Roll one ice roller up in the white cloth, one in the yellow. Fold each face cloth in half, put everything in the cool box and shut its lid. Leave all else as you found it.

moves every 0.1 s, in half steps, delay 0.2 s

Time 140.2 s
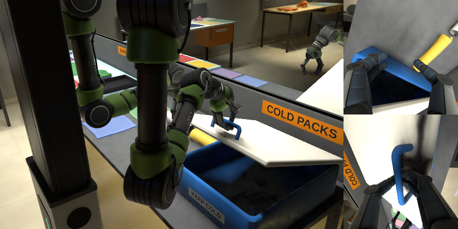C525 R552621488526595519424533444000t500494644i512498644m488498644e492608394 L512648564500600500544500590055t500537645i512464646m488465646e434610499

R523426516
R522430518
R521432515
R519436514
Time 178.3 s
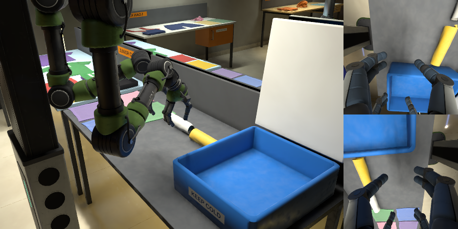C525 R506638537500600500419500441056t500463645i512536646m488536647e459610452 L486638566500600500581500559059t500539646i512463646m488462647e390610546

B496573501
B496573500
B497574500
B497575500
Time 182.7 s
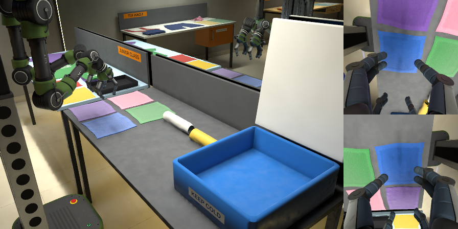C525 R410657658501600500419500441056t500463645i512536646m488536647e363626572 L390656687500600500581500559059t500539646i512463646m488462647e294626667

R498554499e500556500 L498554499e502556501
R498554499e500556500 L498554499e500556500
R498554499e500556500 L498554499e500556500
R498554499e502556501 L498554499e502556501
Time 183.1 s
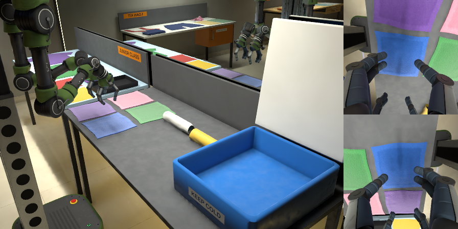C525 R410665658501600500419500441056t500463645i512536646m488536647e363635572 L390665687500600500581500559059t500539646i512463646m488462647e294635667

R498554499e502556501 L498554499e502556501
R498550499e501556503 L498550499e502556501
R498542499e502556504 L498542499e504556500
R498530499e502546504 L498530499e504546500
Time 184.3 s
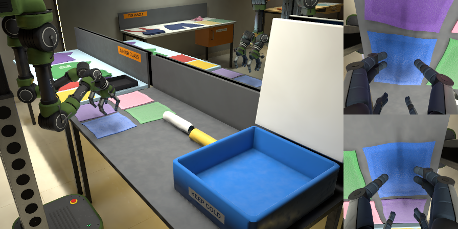C525 R410681658501600500419500441052t500465645i512534646m488534647e364652573 L390681687500600500581500559056t500537646i512464647m488464647e294652667

R507546497t500502500i500498500m500498500 L512546496t500495500i500505500m500506500
R507548497t500509498i500493499m500493499 L512550496t500497499i500502500m500503499
R507552497t500502500i500498500m500498500 L512552496t500490497i500508498m500508498
R505554496t500507498i500494499m500494499 L509554496t500497499i500502499m500503499
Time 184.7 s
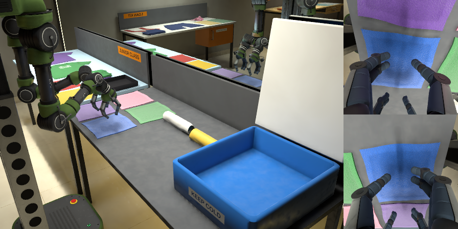C525 R412687658500600499419500441042t500470645i512530646m488529646e363652572 L392687686500600500581500559044t500531646i512470647m488470647e295652667

R505554496t500497501i500501501m500501501 L507554497t500493499i500506499m500506499
R502554497 L504554498t500503502i500498501m500498501
R501550498 L501552498
R498546499i500501500m500502500 L501548498t500504501
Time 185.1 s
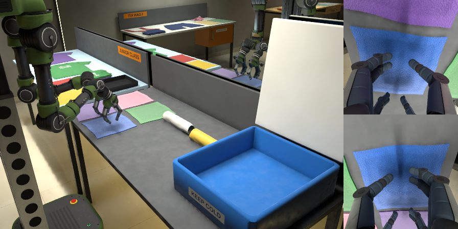C525 R413696658500600499419500441035t500474645i512526646m488525646e362652570 L394696686500600500581500559033t500525644i512475645m488475646e295652667

R498540499 L498542499
R498536499 L498536499
L498524499
R498512499
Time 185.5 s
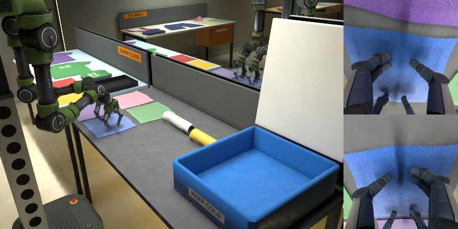C525 R413703657500600499419500441039t500471645i512528647m488528647e362652569 L394703686500600500581500559039t500528645i512472646m488472647e294652667

hold
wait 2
R498502499 L498500499
R498504499 L498502499
R498506499 L498504499
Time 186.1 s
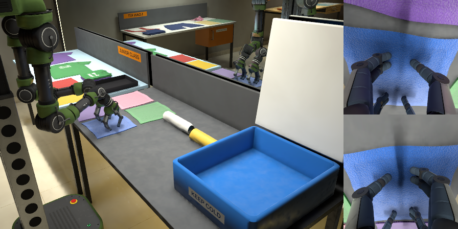C525 R413705657500600500419500441039t500471645i512528647m488528647e362652569 L394706686500600500581500559039t500529645i512472646m488472647e294652667

R498506499
R498506499
L498504499
hold
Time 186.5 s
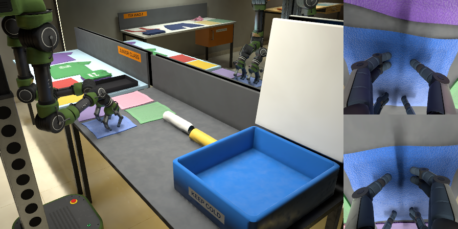C525 R413706658501600500419500441039t500471645i512528646m488528646e362652569 L394706686500600500581500559039t500529645i512472646m488472647e294652667

hold
Rt500504500i500496500m500496500 Lt500496500i500504500m500504500
Rt500505500m500495500 Lt500495500m500505500
Ri500495500 Li500504500
Rt500505500i500496500m500496500 Lt500495500i500504500m500505500
Rt500505500i500496500m500496500 L498504499t500495500i500504500m500504500
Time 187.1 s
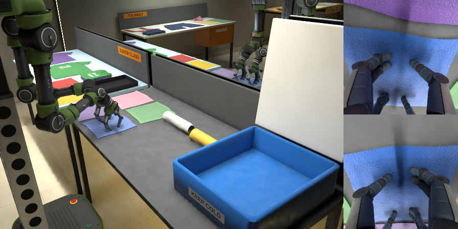C525 R413706658500600500419500441035t500474645i512526646m488526646e362652569 L394706686500600500581500559035t500526645i512474646m488474646e294652667

Ri500496500m500496500 Li500504500m500504500
Rt500505500i500496500m500496500 Lt500495500i500504500m500504500
Rt500504500i500496500m500496500 Lt500495500i500504500m500504500
Rt500504500i500496500 Li500504500m500504500
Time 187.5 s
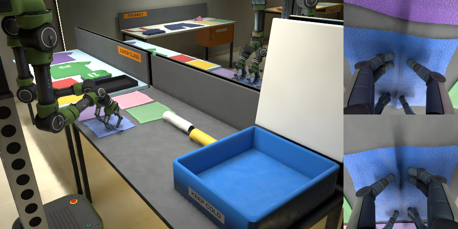C525 R413706658501600500419500441026t500479645i512522646m488522646e362652569 L394706686500600500581500559025t500521645i512478646m488479646e294652667

Rt500504500m500496500 Lt500496500i500504500m500504500
Rt500504501i500496501 L498506499t500496500m500504500
Rt500504501m500497501 Lt500496500i500504500m500504500
R499506497t500505500i500496500m500497500 L498504499t500496501m500504501
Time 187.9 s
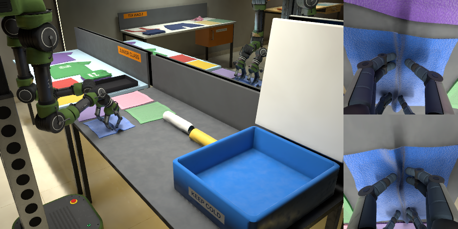C525 R413706658501600500419500441018t500483645i512518646m488518646e362652569 L394706686500600500581500559017t500517645i512483646m488483646e294652667

Rt500506500i500495500m500496501 Lt500496501i500503501m500504501
R499506497t500506500i500495500m500496500 Lt500495500i500503500m500504500
Rt500505500i500496500m500496500 L497506501t500494500i500504501m500505500
Rt500506500i500495500m500495500 Lt500494500i500505500m500506500
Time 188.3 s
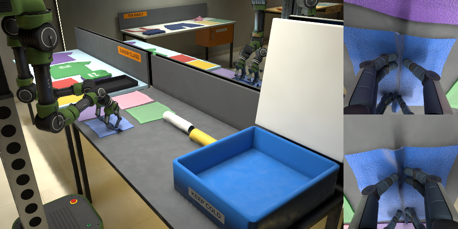C525 R413706658501600500419501441009t500489646i512514646m488515646e362652569 L394706686500600500581500559009t500512646i512486646m488487647e294652667

Rt500501499i500495500m500495500 Lt500496500i500505500
Ri500494500m500495500 L497506501t500499499i500506500m500502500
R499506497i500493500m500494500 L497506501i500507499m500501499
Ri500498499m500494499 Li500507499
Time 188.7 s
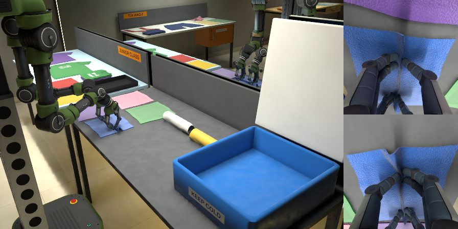C525 R413706658501600500419501441003t500491647i512511647m488512647e362652569 L394706686500600500581500559004t500510647i512488647m488489648e294652667

Rm500493499 L499504502i500508499m500501499
Rt500502499m500493499 Lt500496498i500503499m500502499
R499504497t500505498i500495498m500495498 Lt500487494i500509495m500509496
R499504497t500515493i500488495m500489494 L500506500t500478489i500515492m500516493
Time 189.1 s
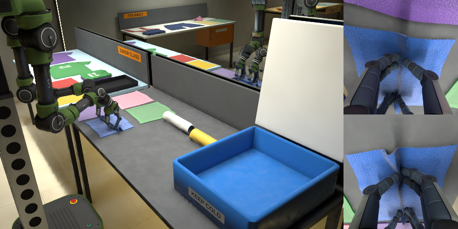C525 R413706658501600500419500441003t500489646i512509647m488508647e362652569 L394706686500600500581500559004t500512647i512492648m488489647e294652667

Rt500523487i500481491m500482490 Lt500473484i500520489m500521490
Rt500526485i500480490m500480489 Lt500474485
R498506499m500481490
Rt500524486
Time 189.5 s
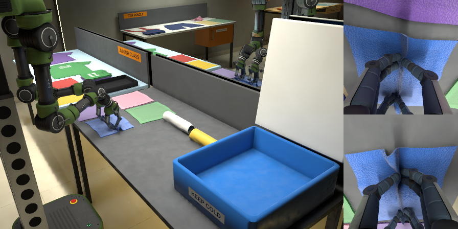C525 R413706658500600500419500441000t500490645i512507646m488507646e362652569 L394706686500600500581500559001t500509645i512493647m488491646e294652667

L497504501
hold
hold
R499506497 L497506501
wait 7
L497504501
R499504497
hold
R499506497 L497506501
hold
hold
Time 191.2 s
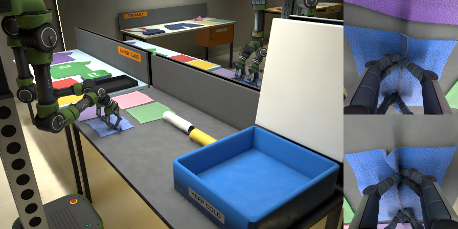C525 R413706658501600500419501441000t500491645i512506646m488506646e362652569 L394706686500600500581500559000t500509645i512493646m488491646e294652667

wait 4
R499496497499500502500 L497496501
R499486497 L496486500
R498472496 L497474498499500502500
R496462495499498502500 L495462497
R493454496 L493454496
R493452493498500503500 L491450495499500502500
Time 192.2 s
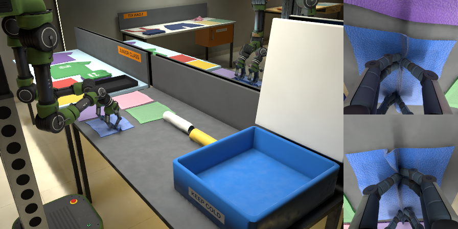C525 R413705658500600500419500441000t500491645i512506646m488506646e362652569 L394705686500600500581500559000t500509645i512493646m488491646e294652667

R491448492498500503500 L490448494498500503500
R491446492498500503500 L490446494
R487444490498500503500 L486444492497500505500
R484442488495500504500 L484444488
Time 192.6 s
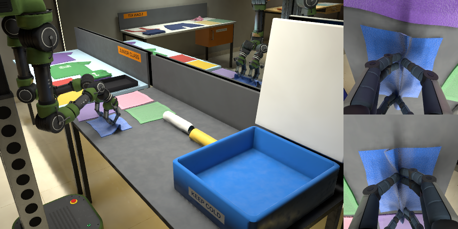C525 R412697657498600499420498441000t500491645i512506645m488506646e362652569 L393697685499600499581501559000t500509645i512493646m488491646e294652667

R481442486495500504500 L481444486497500505500
R479446485494500506500 L477446484497500505500
R476450481 L475448483496500507500
R475454480496500507500 L474454482496500507500
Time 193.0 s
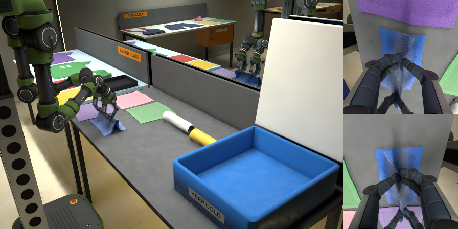C525 R410688655496600497420496440000t500491645i512506645m488506646e362652570 L391688683497600498581504559000t500509645i512493646m488491646e295652667

R471460478496500507500 L472458481496500507500
R471464478496500507500 L470464480496500507500
R470468477494500506500 L469468478496500507500
R470472477494500506500 L469472478496500507500
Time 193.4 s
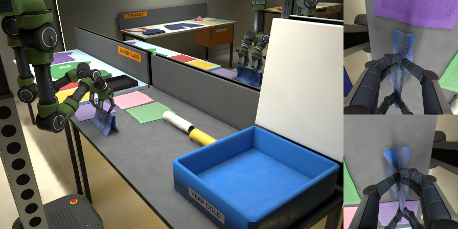C525 R406681652493600495420492441000t500491645i512506645m488506646e362652570 L387681680494600495580508559000t500509645i512493646m488491646e295652667

R471476478494500506500 L470476480494500506500
R475480480 L474482482
R482488487497500505500 L481488486498500503500
hold
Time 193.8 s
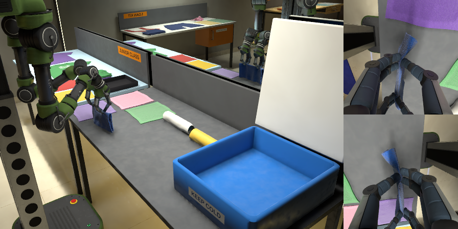C525 R401676649490599493420488441000t500491645i512506645m488506646e362652569 L382676677490599493580512559000t500509645i512493646m488491646e294652667

R495498497499500502500 L493498496499500502500
hold
hold
hold
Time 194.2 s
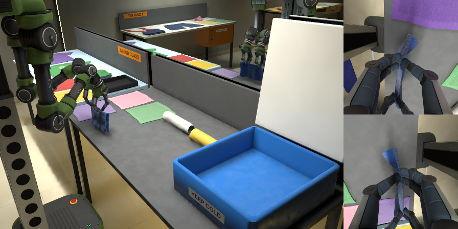C525 R399675647488599491421485441000t500491645i512506645m488506646e362652569 L380675675489599492580514559000t500509645i512493646m488491646e293652667

hold
hold
hold
hold
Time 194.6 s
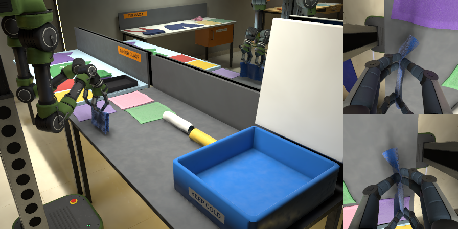C525 R399675647488599491421485441000t500491645i512506645m488506646e362652569 L380675675489599491580514559000t500509645i512493646m488491646e293652667

hold
hold
hold
L498498499
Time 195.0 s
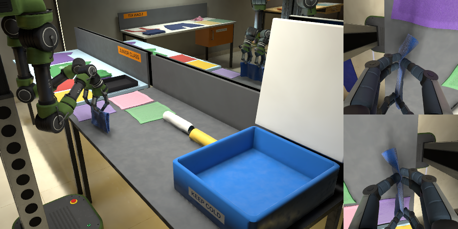C525 R399675647488599491421485441000t500491645i512506645m488506646e362652569 L380675675489599491580514559000t500509645i512493646m488491646e293652667

hold
hold
hold
hold
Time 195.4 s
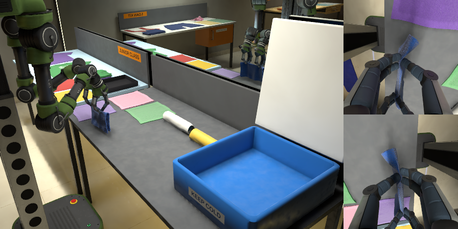C525 R399675647488599491421485441000t500491645i512506645m488506646e362652569 L380675675489599491580514559000t500509645i512493646m488491646e293652667

hold
hold
hold
hold
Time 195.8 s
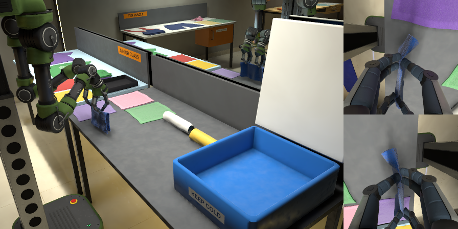C525 R399675647488599491421485441000t500491645i512506645m488506646e362652569 L380675675489599491580514559000t500509645i512493646m488491646e293652667

hold
hold
hold
hold
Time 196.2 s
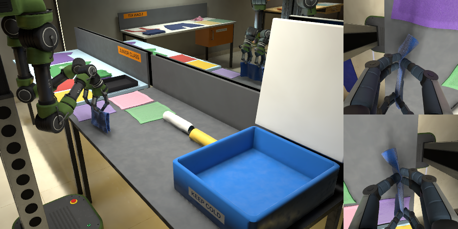C525 R399675647488599491421485441000t500491645i512506645m488506646e362652569 L380675675489599491580514559000t500509645i512493646m488491646e293652667

hold
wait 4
R502498501498500503500 L501500503498500503500
R505498503496500507500 L504500505496500507500
R510500506491500511500 L509500508493500512500
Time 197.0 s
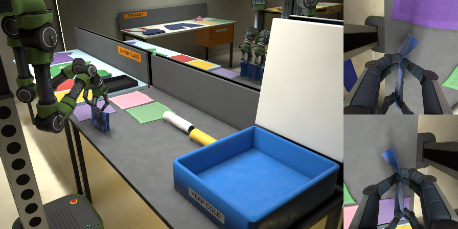C525 R399675647488599491421485441000t500491645i512506645m488506646e362652569 L380675675489599491580514559000t500509645i512493646m488491646e293652667

R515502509490502513500 L514502511491500515500
R518504513488502516500 L518504513488500516500
R521506515487502518500 L521504515487500518500
R525506517486500519500 L523506516486500519500
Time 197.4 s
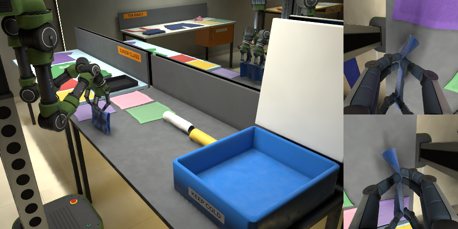C525 R401675648483598487421478442000t500491645i512506645m488506646e364652573 L382675677482598487578522558000t500509645i512493646m488491646e298652667

R528510519486500519500 L525508520486500519500
R535518524485500521500 L532518524485500521500
R539530528482500522500 L539528528484500523500
R544538532482500522500 L543538533484500523500
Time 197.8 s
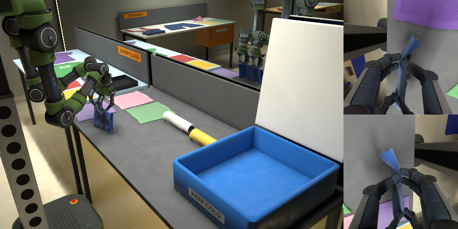C525 R404676651472594480424466444000t500491645i512506646m488506646e368652582 L385676679472594480576534556000t500509645i512493646m488491646e308652668

R546544533485500521500 L545544534485500521500
R544548532487500518500 L543548533487500518500
R542548528489500514500 L540550531488500516500
R539550528491500511500 L538550530490500513500
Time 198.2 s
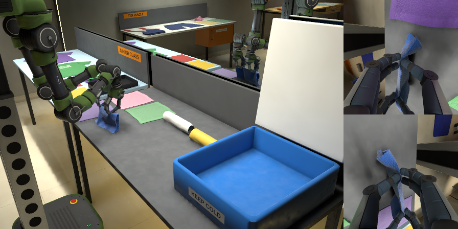C525 R411682656461587471430451448000t500491645i512506646m488506646e375651593 L392682684461587471570549552000t500509645i512492647m488490646e320650672

R538550526494500510500 L536550529492500509500
R538550526495500509500 L536550529493500507500
R538546526496500507500 L536548529496500507500
R535542526497500505500 L535544526497500505500
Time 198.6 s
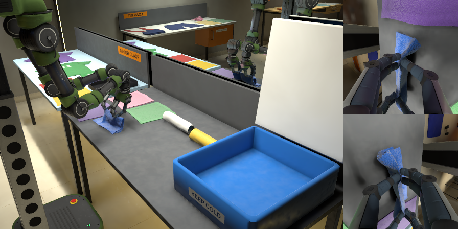C525 R418690661454582466434443451000t500491645i512506646m488506646e381648600 L398690689454582466566557549000t500508645i512492647m488490646e329648675

R535540526498500503500 L534540525498500503500
R533536523498500503500 L532536524499500502500
R531532522 L530532523499500502500
R528528519 L527528521499500502500
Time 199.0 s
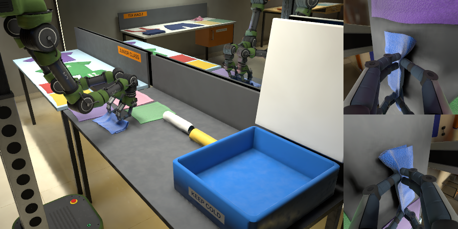C525 R424697665451580464436440453000t500491645i512506646m488506646e387645607 L404698693451579464564561547000t500508645i512492647m488490646e337645678

R523524516498500499500 L524524519
R515516509
L506508506
hold
